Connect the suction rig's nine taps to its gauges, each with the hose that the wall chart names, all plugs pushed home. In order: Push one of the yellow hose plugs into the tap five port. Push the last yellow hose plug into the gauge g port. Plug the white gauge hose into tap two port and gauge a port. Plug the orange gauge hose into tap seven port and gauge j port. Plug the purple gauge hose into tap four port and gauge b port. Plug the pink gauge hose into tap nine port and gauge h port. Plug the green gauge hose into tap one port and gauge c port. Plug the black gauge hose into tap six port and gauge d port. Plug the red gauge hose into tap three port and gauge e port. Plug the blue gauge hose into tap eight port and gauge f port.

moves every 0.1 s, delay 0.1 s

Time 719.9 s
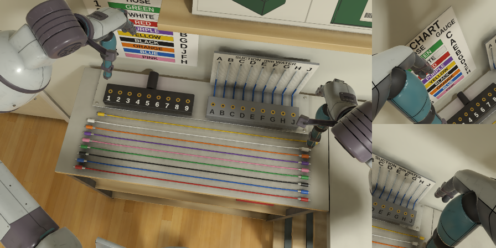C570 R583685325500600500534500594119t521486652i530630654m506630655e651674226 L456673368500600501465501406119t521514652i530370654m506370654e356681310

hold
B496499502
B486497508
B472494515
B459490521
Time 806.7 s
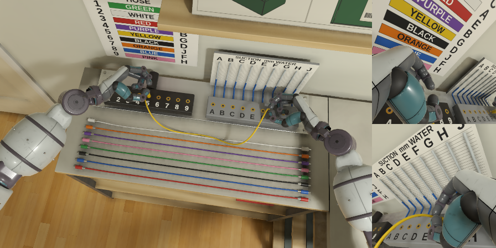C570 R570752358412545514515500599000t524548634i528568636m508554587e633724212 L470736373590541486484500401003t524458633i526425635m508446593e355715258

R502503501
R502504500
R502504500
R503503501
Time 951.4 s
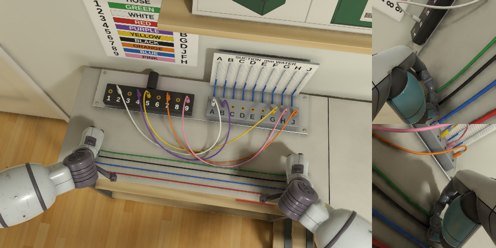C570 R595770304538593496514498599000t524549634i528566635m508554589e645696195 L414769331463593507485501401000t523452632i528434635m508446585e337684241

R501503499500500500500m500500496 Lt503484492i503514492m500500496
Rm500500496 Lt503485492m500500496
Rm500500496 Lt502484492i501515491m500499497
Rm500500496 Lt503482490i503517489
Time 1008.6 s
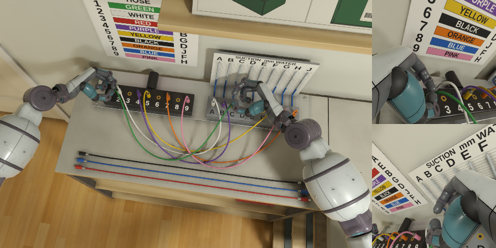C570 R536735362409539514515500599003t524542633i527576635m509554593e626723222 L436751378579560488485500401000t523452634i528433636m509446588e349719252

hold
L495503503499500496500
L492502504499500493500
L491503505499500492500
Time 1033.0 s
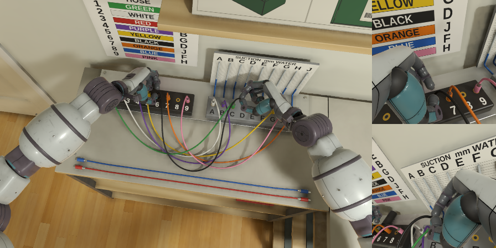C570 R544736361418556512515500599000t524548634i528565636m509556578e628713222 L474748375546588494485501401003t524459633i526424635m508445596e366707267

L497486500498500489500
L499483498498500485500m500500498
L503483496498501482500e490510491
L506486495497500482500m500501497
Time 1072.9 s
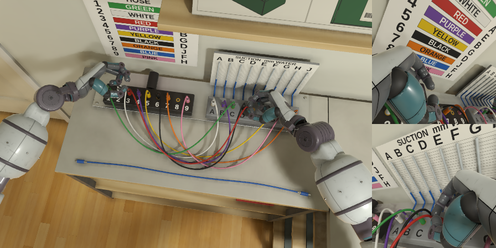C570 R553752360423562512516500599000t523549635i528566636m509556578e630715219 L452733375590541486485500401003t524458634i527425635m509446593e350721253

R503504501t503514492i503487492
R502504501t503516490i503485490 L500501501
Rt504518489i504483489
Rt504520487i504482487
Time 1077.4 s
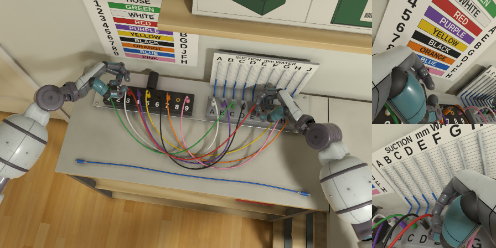C570 R559753362418556513516500599000t524546633i527570635m509554591e629722218 L452733375590541486485500401003t524458634i527425635m509446593e350721253

Rt500496500i499503500
Rt500499500
hold
R501497500 L499498500500500501500
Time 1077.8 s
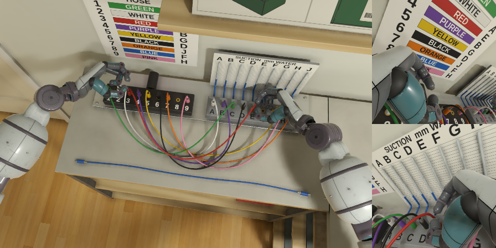C570 R559753362418556513515500599003t524541633i527575635m509554593e629722218 L452733375590541486485500401003t524458634i527425635m509446593e350721253

R502492500499500498500 L497495500500500503500
R504487499499499494500 L495490500501500507500
R506483497499499489500 L494486499502500512500e495474501
R508481495498500485500 L492485497502500516500e494467501
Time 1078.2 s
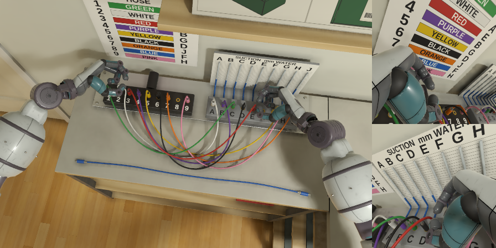C570 R561749361423563511515500599003t524541633i527575635m509554593e630716218 L450730375586550487485500401003t524458634i527425635m509446593e349714253

R509479493498500484500 L491486495502500518500e495467501
R509480490498500484500 L489488493502500519500
R510481486497500484500e507466494 L488490490502500519500
R512482482497500483500 L487491486503500519500
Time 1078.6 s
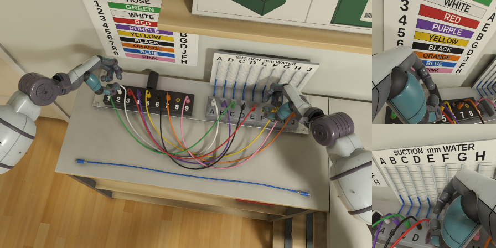C570 R566741357440580509515500599003t524541633i527575635m509554593e633701217 L444726372569571489485500401003t524458634i527425635m509446593e346702252

R513483477498500483500 L486492482503500518500
R514485473498500484500 L485494478502500518500
R516486469497500484500 L484496474502501519500
R516490465497499484500 L483498471502501519500e486483483
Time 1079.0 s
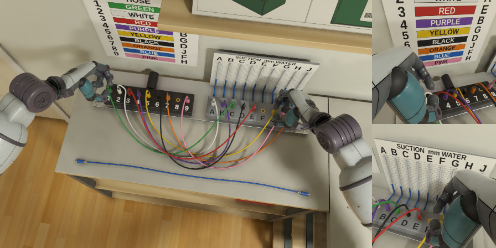C570 R573735345461592507516500599003t524541633i527575635m509554593e638692210 L437724363548588494486501401003t524458634i527425635m509446593e341694247

R516493461497499484500 L482500468501500518500
R517496458497499484500e513485474 L481502464501500518500
R517498456497499484500 L481505462502501518500
R517502454496500484500 L481509461501501518500
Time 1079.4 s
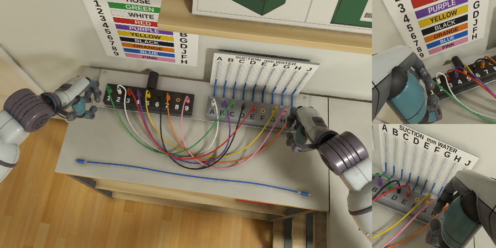C570 R581733327484599503515499599003t524541633i527575635m509554593e644686198 L427725348523597498486501401003t524458634i527425635m509446593e334690238

R517507454496500484500 L481513461501500518500
R517511455496499484500 L482517462501500518500
R516516456496499484500e510499475 L483521462501501519500
R514520459497500484500 L485525464501501519500
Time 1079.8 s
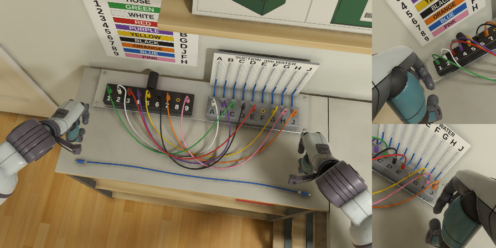C570 R589737307507600499515500599003t524541633i527575635m509554593e648686186 L417733332496600502486501401003t524458634i527425635m509446593e328691229

R512524464497500484500 L487529468501500518500e496501492
R509528471496500485500 L490532475500500517500
R505529480496500487500 L494534482500500516500
R503529488497500490500 L497533489500500512500
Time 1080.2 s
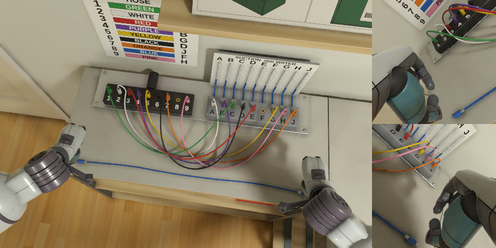C570 R594748293528596496515500599003t524542633i527575635m509554593e650688181 L411745321472596505486501401003t524458634i527425635m509446593e327692227

R501524494498499494500 L499527495500501506500
R500516497 L499518497
R500507498 L500508498499500501500
R500502499
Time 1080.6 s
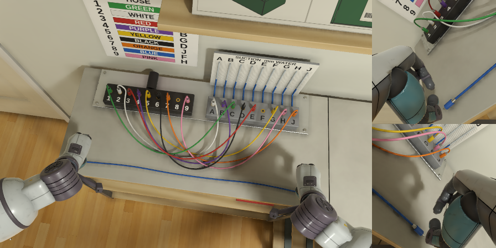C570 R595755292533594495515501599003t524542633i527575635m509554593e650690182 L410753319466594505486500401003t524458634i527425635m509446593e327695228

hold
hold
R497509499501502499500 L502509498502499501500
R495517497503505498500 L504517497503497501500
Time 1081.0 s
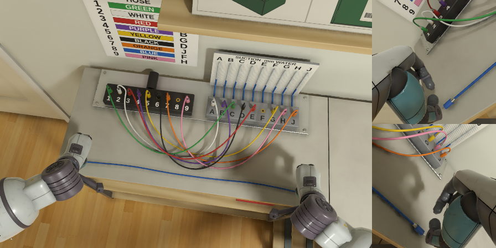C570 R595756291534594495516500599003t524542633i527575635m509554593e649691183 L411755319466594505487501401003t524458634i527425635m509446593e327695229

R495521497504506497500 L505522497504496501500e504503507
R497521498503505497500e497505510 L504521498504497502500e504503507
R498519499502503497500e498502508 L502518498503498502500
R498516500502502498500e497503508 L501516499
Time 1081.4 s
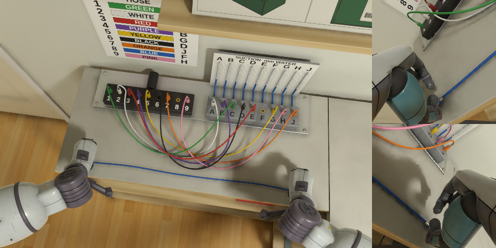C570 R593765291537593496523495597003t524542633i527575635m509554593e648693186 L412763318463593509491506401003t524458634i527425635m509446593e329697231

R499515499 L500515499
R500512500 L500512500
R501508500 L501508500
R501506499 L500506499
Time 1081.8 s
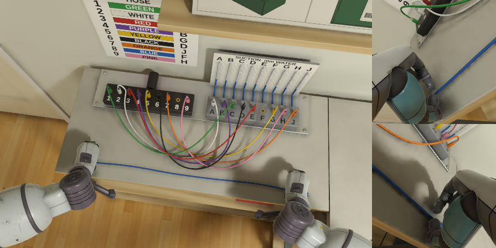C570 R593770290538592496524494597003t524542633i527575635m509554593e648695188 L412769318463593509492506401003t524458634i527425635m509446593e329699232

R500503500
hold
R500502500
L500502500
Rt500501500i500499500 Lt500499500i500501500
Rt500505500i501496500 Lt500496500i500505500
hold
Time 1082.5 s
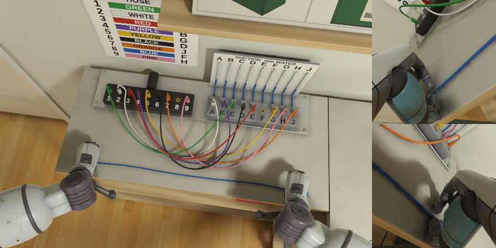C570 R593770290538593497524494597002t524542633i527575635m509554593e648696188 L412769318463593509492506401002t524458633i527425635m509446593e329699232

Ri500496500 Lt500496500
Rt500503501i500496501 Lt500497500i500504501
Rt500503500i500496501 Lt500497500i500504501
Rt500503500i500496501 Lt500497500i500504501
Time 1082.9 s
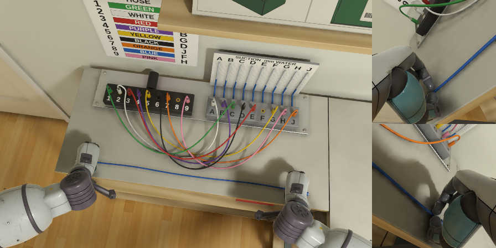C570 R593770290538593497524494597000t524548633i527570635m509554593e648696188 L412769318463593509492506401000t524453633i527430635m509446593e329699232

Rt500504500i501495501 Lt500501500i500501500
Rt500504500i501495500 Lt502492496i502508496m500500498
Rt500500499 Lt503484491i503515491m500500496
Rt501505497i501495497m500500499 Lt504478487i504520487
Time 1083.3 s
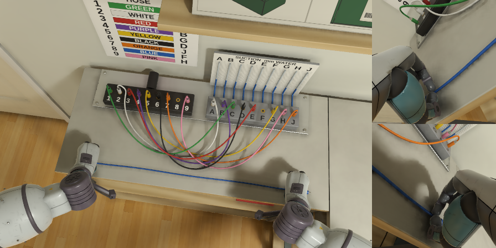C570 R593770291538593497524493597000t524549635i528568636m509554593e648695188 L412769318463593509492506401000t524453634i528431635m509446592e329699232

Rt502513492i502487493m500500496 Lm500500496
Rt503521487i504481488 Lm500500496
Rt504523486i505479487m500500496 L500502500i503518489m500500496
Rm500500496 Lm500500496
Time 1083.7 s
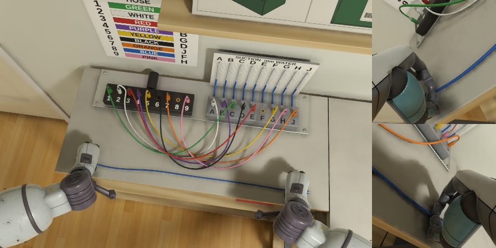C570 R593770290538593497524493597000t525549634i528567635m509555590e648696188 L412769318463593509491506401000t524451633i528433634m509446586e329699232

Rt503522486m500500496 Lm500500496
Rm500500496 Lm500500496
Rm500500496 Lm500500496
Rm500500496 Lm500499497
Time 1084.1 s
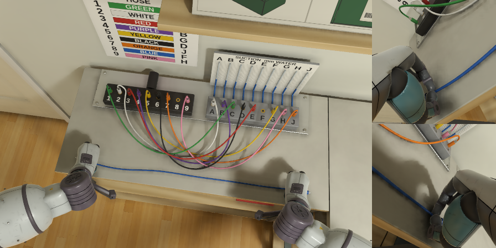C570 R593770290538593497524494597000t525550634i528567635m509555585e648696188 L412769318463593509491506401000t524451633i528433634m509446581e329699232

R500502500m500500496
R500498500m500500496 L500498500m500499499
R500494500m500501497 L500493500
R500489501t503521487i504481488 L501489501t504481488i504517489m500499499
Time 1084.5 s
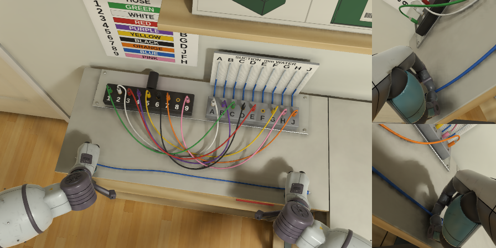C570 R593770290538593497524494597000t525550634i528567635m509555580e648695188 L412768318463593509491506401000t524451633i528434634m509445579e329699232

R499486500t502517490i503485491m500501498 L501487500t503484491i503514492m500499498
R499485500t501513492i502488493m500501498 L501485500500499500500t502488494i502511495m500499498
R499486500t501511493i502490494 L501485500t502490495i502509496
R499491500 L501491500m500500501
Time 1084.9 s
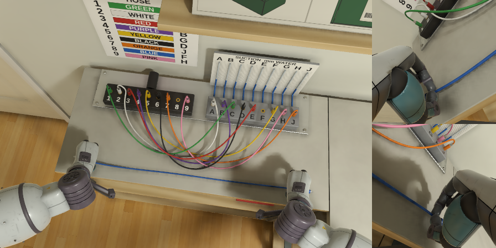C570 R593764291538592497524494597000t524549634i527567636m509556577e648694187 L413762318463593509492506400000t523451634i528433635m509444577e329697232

Rm500500501
L500500500t502489494
hold
hold
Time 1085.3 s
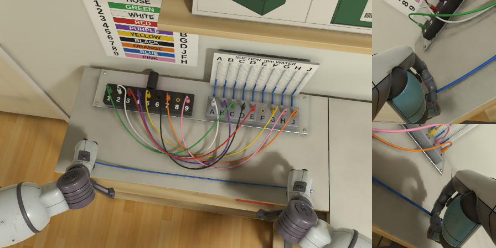C570 R592762291538592497524494597000t525549634i528567636m509556578e648693187 L413761318463593508492506400000t524451634i529433636m509444578e329697232

R499488502501500505500e502493493 L502488502500501495500e496493494
R499475506501499510500 L505475505499501490500
R497467511502499513500t501513493i502489494 L512466509498501487500t502488493i501511494
R494466516502499515500 L520466513498501486500i501510494
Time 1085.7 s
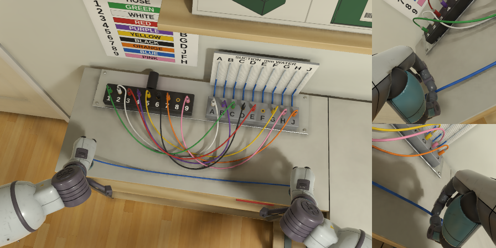C570 R591755293529596498523495597000t525549634i528567636m509556578e649691183 L415754319472596508492506400000t524451634i529433636m509444578e328694230

R492467523502499515500t501515491i501487492 L527467519498501485500t502489494
R490469527502499514500t501517490i501485491e498490506 L531469522498501486500
R488472529502499514500e496490511 L533472523498501487500t503488493i502511494e515490521
R488474530502499513500i498486491e495495511 L535474524498501487500i502510494e515490522
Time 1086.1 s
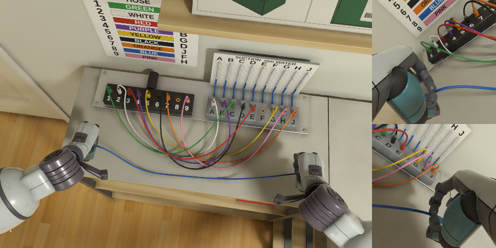C570 R587742303508600501523497597000t524550634i530567636m509556578e648687186 L428740327492600504491504400000t523451634i528433635m509444578e333691237

R488477531502498513500t504519489i504483489e494495514 L536476525499500487500t503487492i503512493e516493522
R488480531502499512500t504521487i504481487 L537481525499500487500t503485491i503514492e517496522
R487481533503499512500t505523485i505479485 L538482525499501488500t502483490i500515491
R486484533503499512500t505521487i504480487 L539483526499501488500t501481488i497515490
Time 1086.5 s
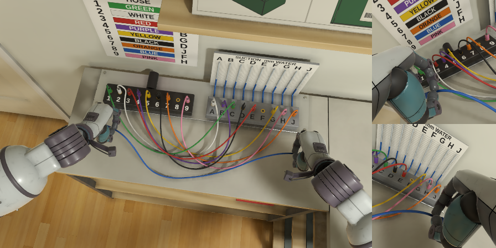C570 R581731317490599504522498598000t523550634i528567636m509556578e645685193 L445730337511599501491502400000t525451634i532434635m509444578e342688247

R486487533502499513500t505522486 L540487526499501487500t504479487i502519487
R486488533502499513500t505523485i505479485 L540488526499501487500t505478486i503520486
R486491534503499513500e491503519 L539491527499501486500t505478486e521502520
R486493534503499514500e490503519 L540493527499500486500i504520487
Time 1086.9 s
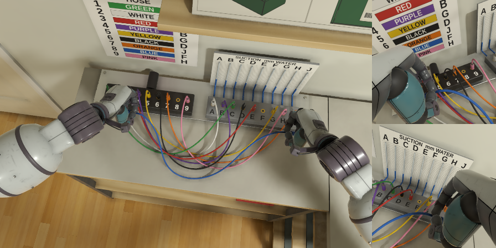C570 R574725331471595506520500598000t523550634i528566636m509556578e641686203 L464723348529596497489501401000t522451634i528434635m509444578e352689258

R487497534503499515500i505479486 L540496527499500485500
R487500534503499516500 L540499527499501483500
R487506532503499517500 L537506525499501482500
R488509529503499518500 L533509523499501482500
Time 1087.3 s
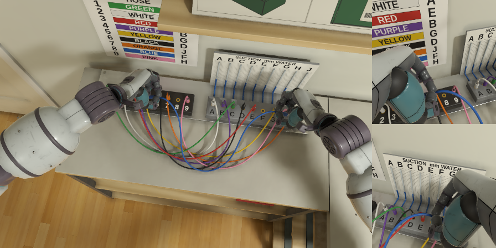C570 R567723346450586509518500598000t523550634i527566636m509556578e636691212 L483721359550586493487500401000t522451634i528434635m509444578e363694266

R490513523503499518500 L527513518499501482500
R493516518504499518500 L522515514498500481500
R495519513504499519500e498531501 L515518510498500481500
R497521509503499518500 L510521507499501482500e501531498
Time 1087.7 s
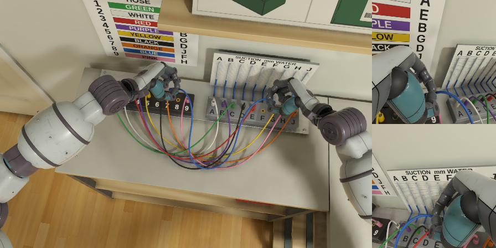C570 R562727356429570511516500599000t523550634i527566636m509556578e634703216 L495725366571570489486499401000t522451634i528434635m509444578e368706269

R499522506502500513500 L505523504499500487500e499525496
R500521503501500508500 L502520502499500492500e499519496
R500514500501500504500t505521486i505480487 L500513500500500496500t505479487i504518487e500513498
Rt504518489i503484490m500500499 Lt504483490i503515490m500500499e499505499
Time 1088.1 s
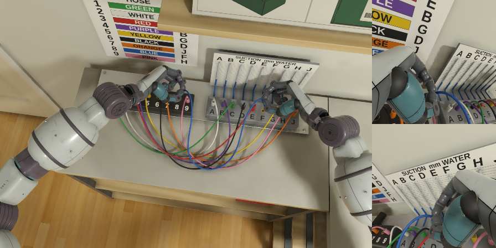C570 R561735359419557512515501599000t523550634i527566636m509556578e633711216 L498733368581557487485500401000t522451634i528434635m509444578e368714268

Rt503514492i502487493m500500498 Lt503487493i502511493m500500498
Rt503512493i502489494m500500499 Lt503489494i502510495m500500499
hold
Ri496491494m500500501 Li502510494m500500501
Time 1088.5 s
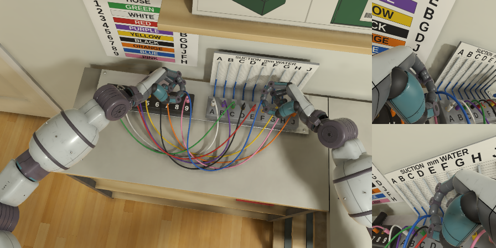C570 R561736358418556513515500599000t524550634i531566637m509556577e633712215 L498734368582556488485500401000t522451634i528434636m509444577e368715267

Ri501489493
Rm500500501 Lt502491496i500507496m500501502
Lm500501503
Lt503490495i502508495
